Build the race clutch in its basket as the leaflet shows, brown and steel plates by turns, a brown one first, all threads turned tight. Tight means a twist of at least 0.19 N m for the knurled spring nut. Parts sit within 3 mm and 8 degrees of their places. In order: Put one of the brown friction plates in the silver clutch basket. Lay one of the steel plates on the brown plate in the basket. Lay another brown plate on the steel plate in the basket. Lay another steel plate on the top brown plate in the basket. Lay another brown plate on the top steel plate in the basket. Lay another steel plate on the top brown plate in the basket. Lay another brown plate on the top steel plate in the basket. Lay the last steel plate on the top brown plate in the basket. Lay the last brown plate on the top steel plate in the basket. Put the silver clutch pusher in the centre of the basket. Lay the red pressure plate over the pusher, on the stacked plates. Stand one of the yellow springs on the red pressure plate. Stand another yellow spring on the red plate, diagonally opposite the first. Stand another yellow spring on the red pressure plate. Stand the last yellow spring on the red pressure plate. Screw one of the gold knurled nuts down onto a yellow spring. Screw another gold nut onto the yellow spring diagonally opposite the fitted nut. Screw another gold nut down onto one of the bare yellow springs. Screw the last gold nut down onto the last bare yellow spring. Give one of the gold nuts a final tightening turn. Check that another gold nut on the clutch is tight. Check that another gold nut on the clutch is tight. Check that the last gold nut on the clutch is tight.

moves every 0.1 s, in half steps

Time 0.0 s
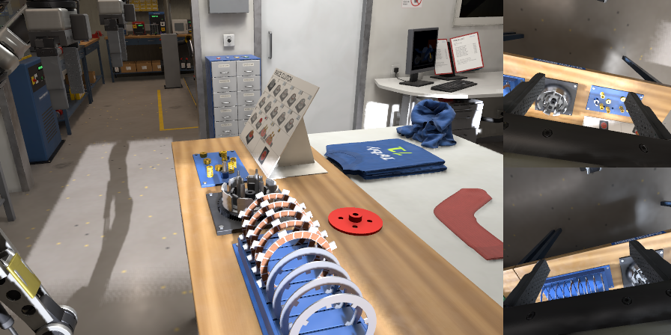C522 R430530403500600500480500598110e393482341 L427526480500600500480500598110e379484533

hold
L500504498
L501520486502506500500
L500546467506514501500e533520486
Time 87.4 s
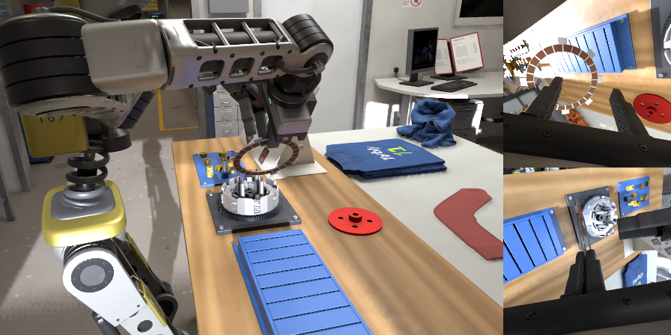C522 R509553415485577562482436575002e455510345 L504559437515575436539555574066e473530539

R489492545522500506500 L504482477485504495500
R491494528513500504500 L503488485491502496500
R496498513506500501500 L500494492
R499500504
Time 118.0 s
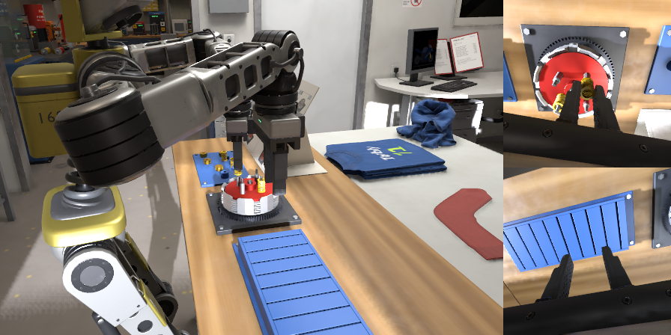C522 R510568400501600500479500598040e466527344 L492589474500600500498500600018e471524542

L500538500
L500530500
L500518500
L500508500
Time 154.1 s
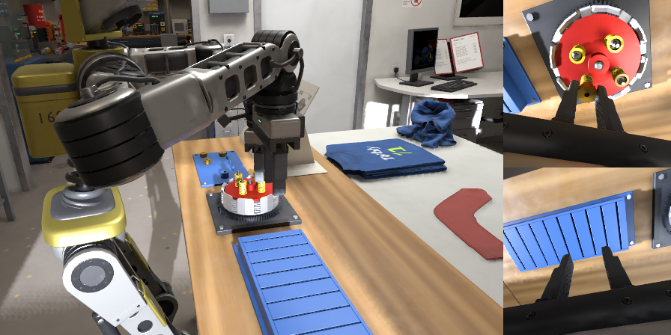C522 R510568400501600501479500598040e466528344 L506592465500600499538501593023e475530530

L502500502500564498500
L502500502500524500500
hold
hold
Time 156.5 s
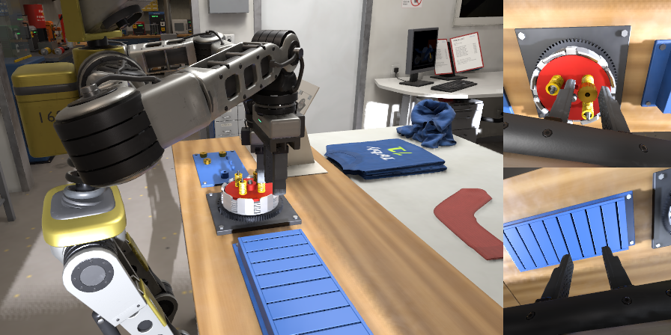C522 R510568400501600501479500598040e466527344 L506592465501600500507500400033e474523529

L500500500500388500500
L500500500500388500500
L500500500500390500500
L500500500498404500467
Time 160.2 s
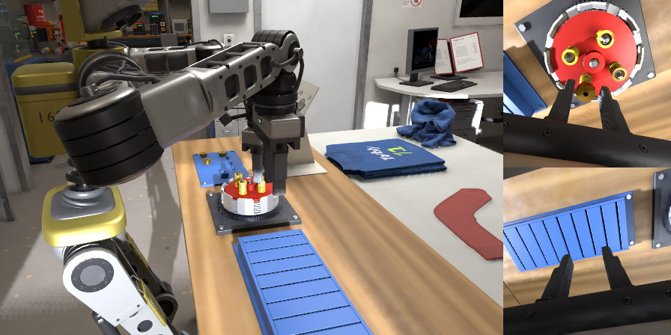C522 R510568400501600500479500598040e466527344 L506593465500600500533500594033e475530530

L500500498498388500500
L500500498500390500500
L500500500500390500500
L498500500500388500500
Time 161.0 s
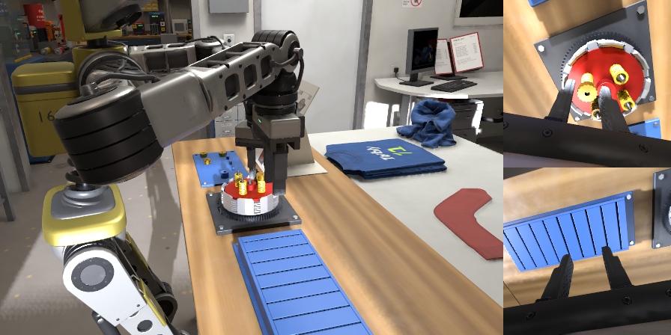C522 R510568400501600500479500598040e466527344 L506593465500600500403500524033e475527529

L500500500500388500500
L500500500500388500500
L500500500498390500500
L500500500498390500500
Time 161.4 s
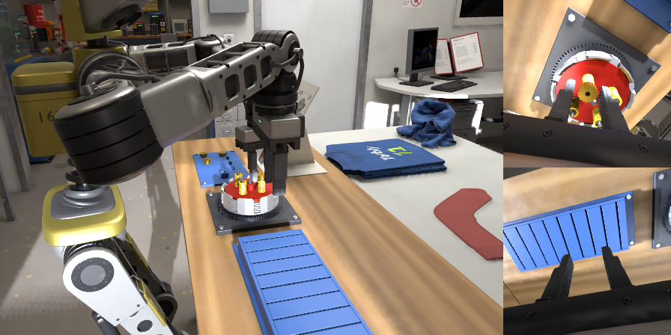C522 R510568400501600500479500598040e466527344 L506593465500600500417500444033e475526529

L500500500500388500500
L500498500500388500500
L500498500500390500500
L500500500500390500500
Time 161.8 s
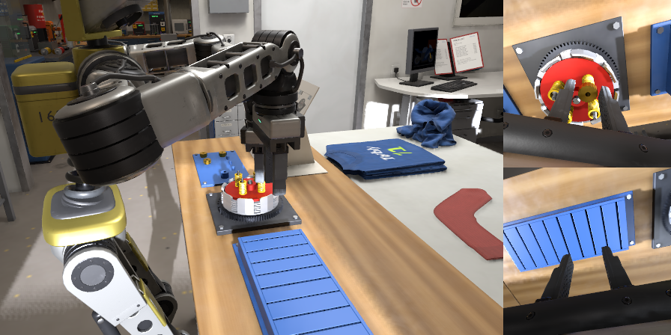C522 R510568400501600500479500598040e466527344 L506592465500600499486500401033e474525529

L500502500500388500500
L500500500500388500500e499484494
L500500500500390500500
L500500500500390502500
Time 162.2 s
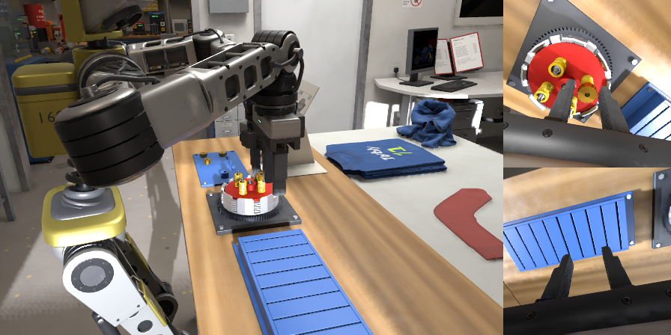C522 R510568400501600501479500598040e466528344 L506593465501600500564500423033e474522528

L500500500498404500467
L500500500500480500500
L500500500500564500500
L500500500500604500500
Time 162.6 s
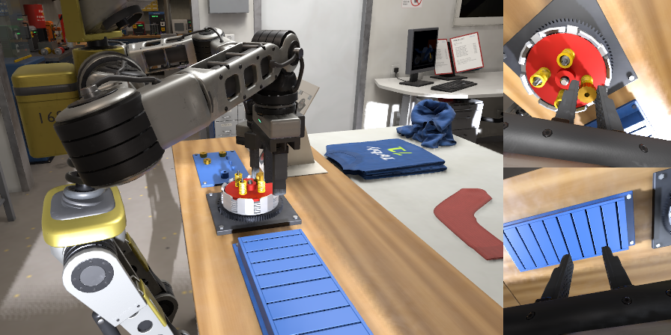C522 R510568400501600501479500598040e466528344 L506593465500600500576500435023e474522528

L500500500500612500500
L500500500500612500500
L500500500500612500500
L498500500500610500500
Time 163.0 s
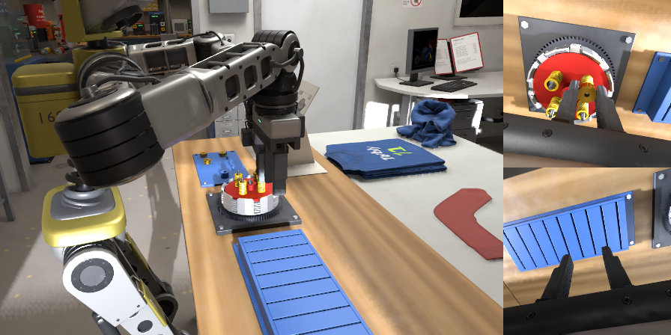C522 R510568400501600501479500598040e466528344 L506593465500600500502500400023e474524528

L498500502500610500500
L498500502500612500500
L498500502500612498500
L500500502500610498500
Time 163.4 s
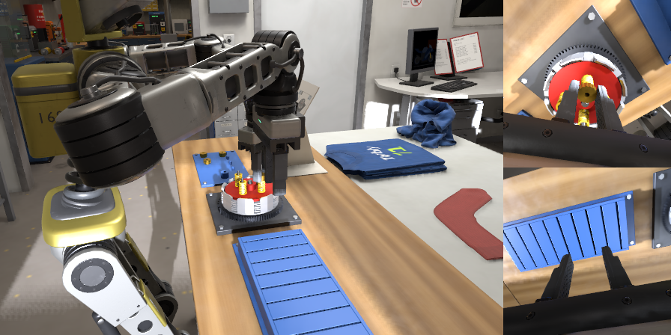C522 R510568400501600501479500598040e466528344 L506593465500600499428500431023e474526529

L500500502502610500500
L500500502502612500500
L501500504502612500500
L501500504500612498500
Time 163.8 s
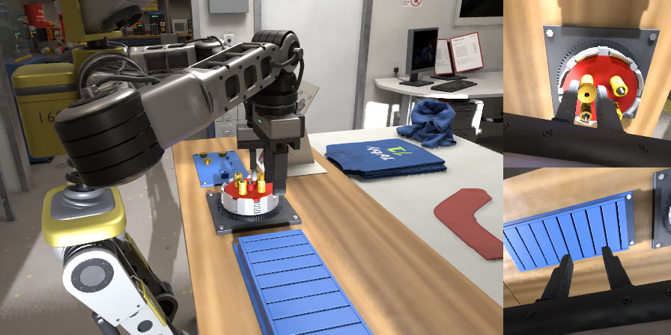C522 R510568400501600501479500598040e466528344 L506593465500600499400500508023e475528529

L501500504500610498500
L501500504502610498500
L503500504502612498500
L503500504502612498500
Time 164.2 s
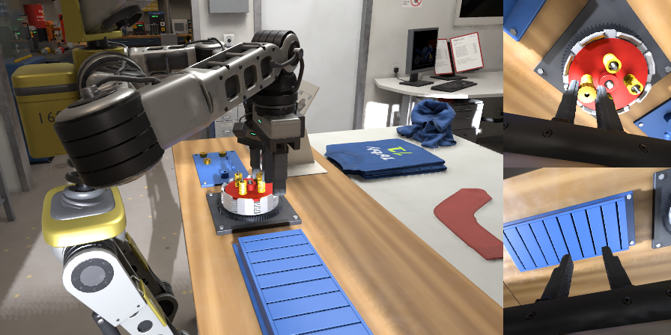C522 R510568400501600501479500598040e466528344 L506593465500600499439500579023e475529530

L502500502502610498500
L502500502500610500500
L502500502500612500500
L502500502500612498500
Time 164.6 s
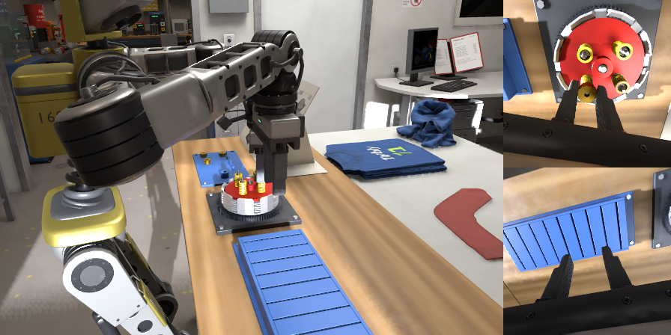C522 R510568400501600501479500598040e466528344 L506593465500600500517501598023e475530530

L502500502500604498500
L502500502500564498500
L502500502500524500500
hold
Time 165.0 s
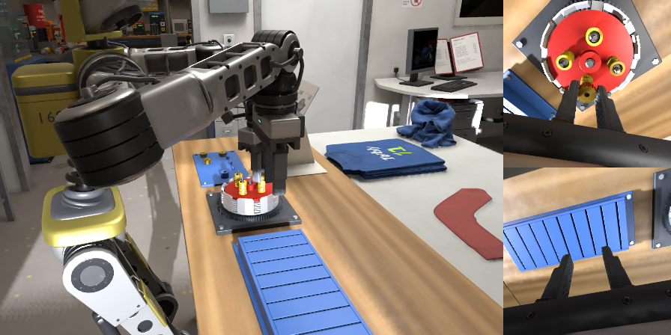C522 R510568400501600501479500598040e466528344 L506593465500600499563501578023e475530530

hold
L502500500500452500510
L502500500500406500500
L502500500500388500500
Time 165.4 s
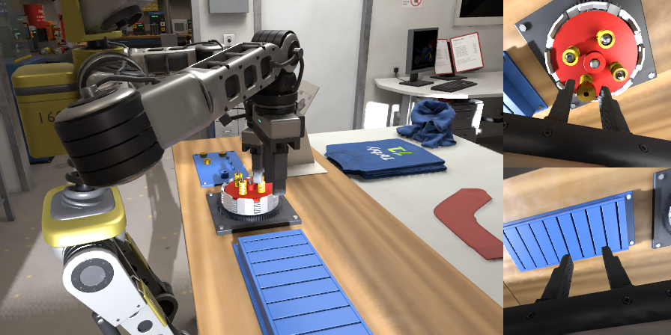C522 R510568400501600500479500598040e466528344 L506593465500600500533500594033e475530530

L500500500500388500500
L500500500500390500500
L500500500500390500500
L500500500500388500500
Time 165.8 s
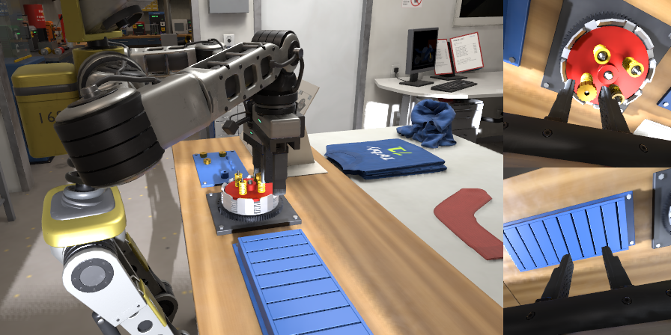C522 R510568400501600500479500598040e466528344 L506593465500600500452500588033e475529530

L498500500500388500500
L498500500500390500500e500486498
L500500500498390500500
L502500498498388500500
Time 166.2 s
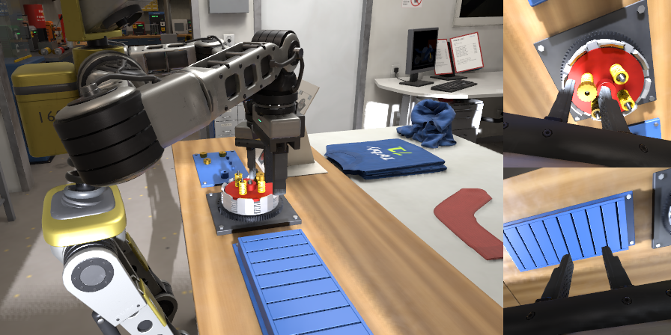C522 R510568400501600500479500598040e466527344 L506593465500600500403501524033e475527529

L500500500500388500500
L500500500500390500500
L500500500500390500500
L500500500500388500500
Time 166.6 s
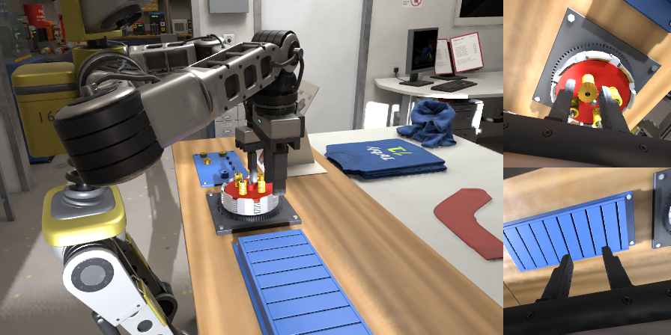C522 R510568400501600500479500598040e466527344 L506593465500600500417500444033e475526529

L500498500500388500500
L500500500500388500500
L500500500500388500500
L500500500498390500500
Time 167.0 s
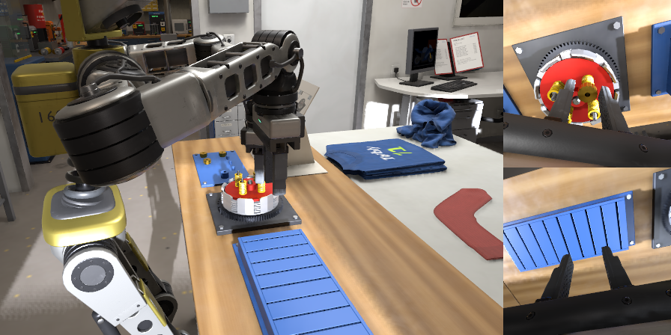C522 R510568400501600500479500598040e466527344 L506593465500600500487500401033e474525528

L500500500498390500500
L500500500500388500500
L500500500500404500467
L500500500500482500500
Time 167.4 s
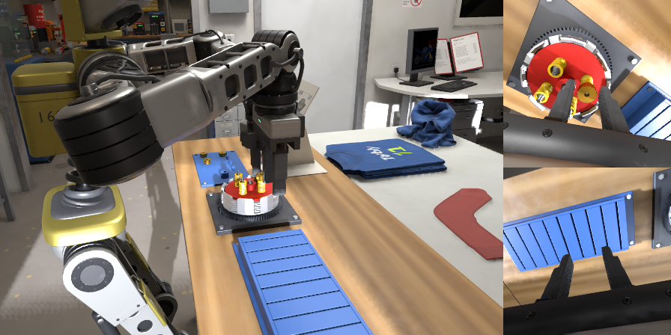C522 R510568400501600500479500598040e466527344 L506593465501600499561499421033e474523528

L500500500500564500500
L500500500500604500500
L500500500500610500500
L500500502502612500500
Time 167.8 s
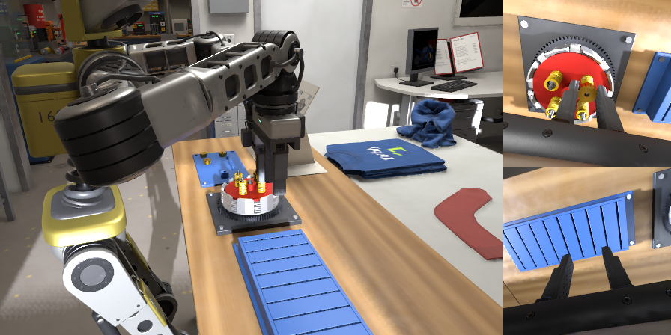C522 R510568400501600501479500598040e466527344 L506593465500600499503499400024e474525529

L500500502502612500500
L500500502500612500500
L500500502500612500500
L500500502500612500500
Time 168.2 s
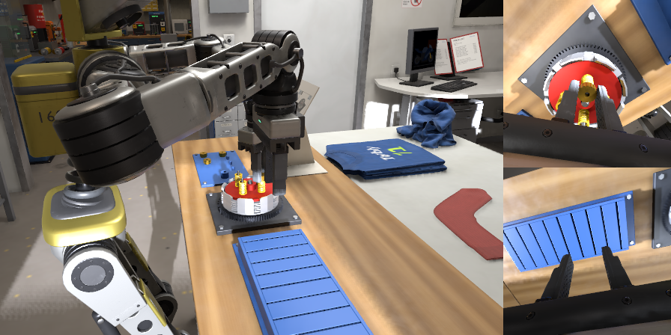C522 R510568400501600501479500598040e466527344 L506593465500600500428500431024e475526529

L500500502500612500500
L500500502500612500500
L500500502500612498500
L500500502500612498500
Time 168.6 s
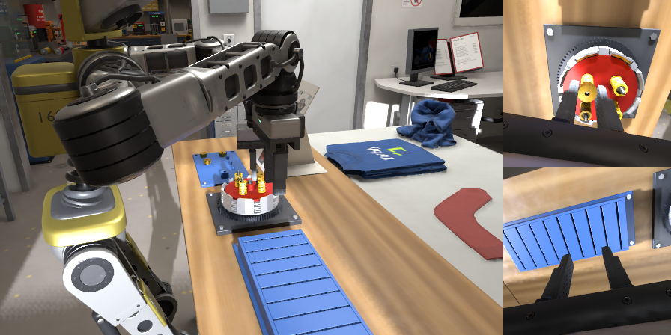C522 R510568400501600501479500598040e466527344 L506593465500600499400500507024e475528529

L500500500502612500500
L500500500502614500500
L500500498500614500500
L500500500500614500500
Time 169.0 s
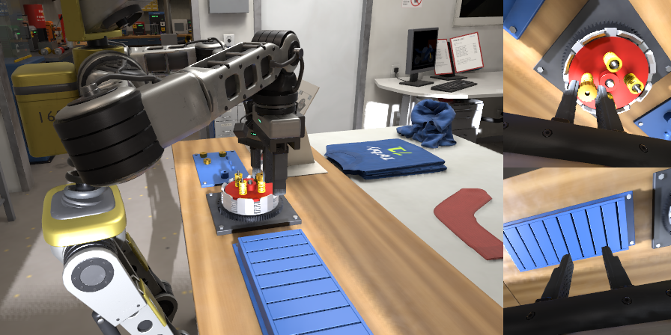C522 R510568400501600500479500598040e466527344 L506593465500600500438500578024e475529529

L500500500500614500500
L498500500500614500500
L498500500500614500500
L500500502500612500500
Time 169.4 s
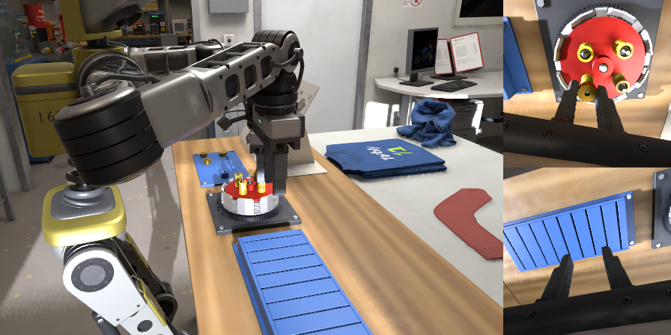C522 R510568400501600501479500598040e466527344 L506593465500600499517501599024e475530530

L500500502500604500500
L500500502502568500500
hold
hold
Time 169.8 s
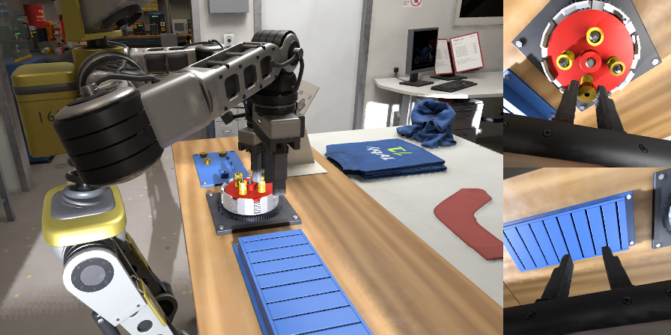C522 R510568400501600501479500598040e466527344 L506593465500600500562500579024e475530529

hold
L502500502500502498510
hold
hold
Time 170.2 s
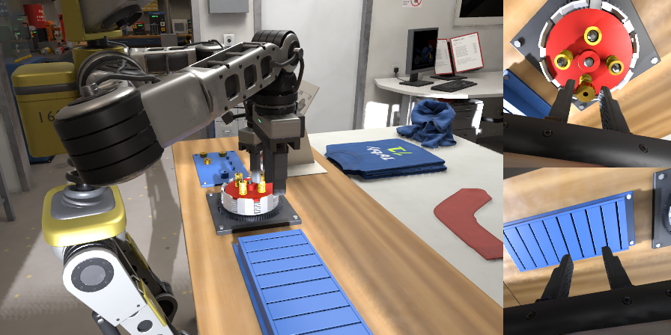C522 R510568400501600500479500598040e466527344 L506593465501600500562500578034e475530530

hold
L498494498
L498482498
L495470505500498500500
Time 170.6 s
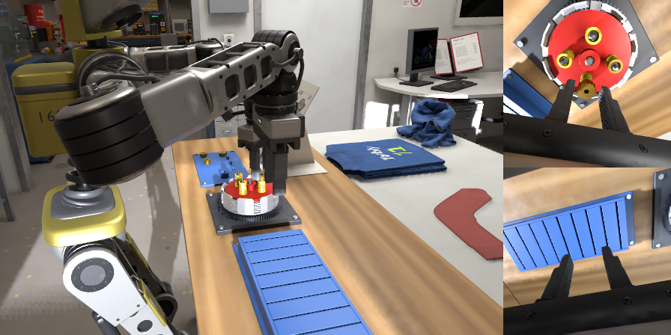C522 R510568400501600500479500598040e466527344 L506590465501600500562500578034e475529530

L489460518500492502500
L477464539500484502500
L461476561500476500500
L449492580500468500503
